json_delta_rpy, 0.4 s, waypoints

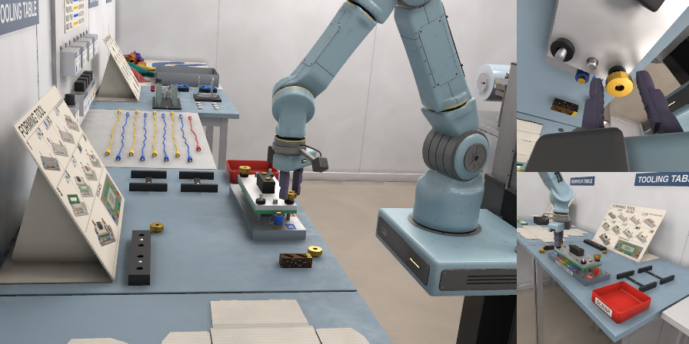R 461 62 89, 0 0 -100, -74 -68 0, 35. Base. Camera 748 1255 480, -18 -94 -27, -98 17 7

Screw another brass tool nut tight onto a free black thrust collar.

{"arm": {"position": {"x": -14.0, "y": 5.3, "z": -0.1}, "rotation": {"roll": 0.3, "pitch": 0.4, "yaw": 52.2}}, "base": {"forward": 0.0, "left": -0.2, "turn_left": 0.0}}
